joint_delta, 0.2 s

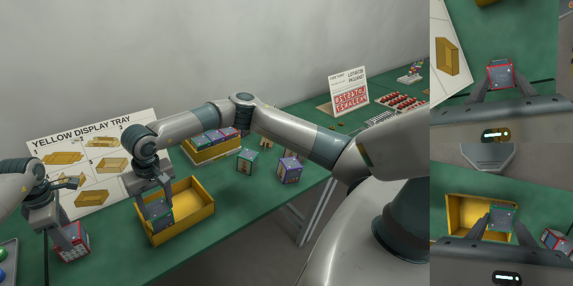R joints 92 2 -84 91 -88 96 -81, 541 116 918, -1 0 -100, 18 98 0, 68. L joints 100 46 -105 85 -82 83 -68, 676 346 879, 0 0 -100, -96 28 0, 67. Torso joints 610. Base. Camera 114 292 1503, 56 -56 -61, -70 -71 0

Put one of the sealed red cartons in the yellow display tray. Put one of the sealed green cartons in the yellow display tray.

R479499483505478482503498 L500500500500500500499498
